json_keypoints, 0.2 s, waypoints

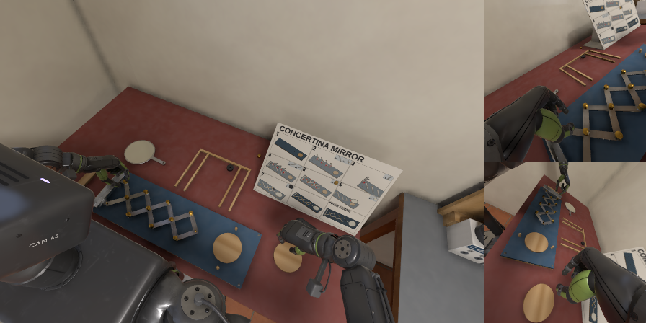R 288 -351 163, 0 0 -100, 33 94 0, 10, tips 15 29 125, 15 64 125, 7 43 74, -10 40 66, -21 39 59. L 267 259 94, -8 -34 -94, -95 31 -3, 10, tips 15 -29 124, 15 -64 125, 6 -44 74, -10 -40 66, -21 -39 59. Base. Camera 78 -257 838, 52 18 -84, 41 -91 6
{"right": {"points": [288.3, -350.7, 282.7, 283.5, -364.8, 162.7, 293.3, -336.9, 162.7], "thumb": [15.0, 29.3, 124.5], "index": [15.3, 64.5, 125.5], "middle": [6.6, 43.3, 74.3], "ring": [-9.9, 39.9, 65.7], "little": [-21.4, 39.3, 59.5]}, "left": {"points": [276.5, 299.2, 206.1, 252.8, 263.6, 93.0, 281.5, 254.1, 94.0], "thumb": [15.0, -28.8, 124.1], "index": [15.5, -64.0, 124.9], "middle": [5.9, -44.1, 74.2], "ring": [-9.9, -40.1, 65.6], "little": [-21.5, -38.9, 59.3]}, "base": [0.0, 0.0, 0.000]}

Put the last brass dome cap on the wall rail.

{"right": {"points": [287.7, -360.4, 279.8, 282.8, -373.5, 159.7, 292.8, -345.4, 159.9], "thumb": [15.0, 28.8, 124.3], "index": [15.2, 64.9, 125.3], "middle": [6.5, 43.9, 73.5], "ring": [-9.9, 39.9, 65.8], "little": [-20.8, 38.6, 58.9]}, "left": {"points": [275.8, 289.3, 208.5, 251.9, 254.9, 95.0, 281.0, 245.2, 96.0], "index": [15.3, -64.5, 125.0], "middle": [5.8, -43.5, 73.6], "ring": [-10.0, -40.0, 65.6], "little": [-21.0, -38.9, 58.8]}, "base": [-0.3, -31.3, 0.002]}
